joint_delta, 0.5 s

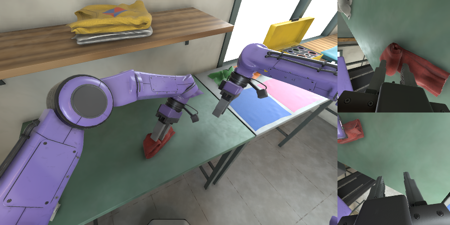R joints 122 42 54 84 -8 -101 11, 514 -196 97, -27 34 -90, 69 -58 -43, 41. L joints 117 -13 40 63 100 136 -134, 435 41 45, -52 47 -71, 53 -47 -70, 32. Torso joints 604. Base. Head 0 48. Camera 129 -1 519, 67 0 -74, 0 -100 0

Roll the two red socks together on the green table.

L533551552568516412582504 B500500500
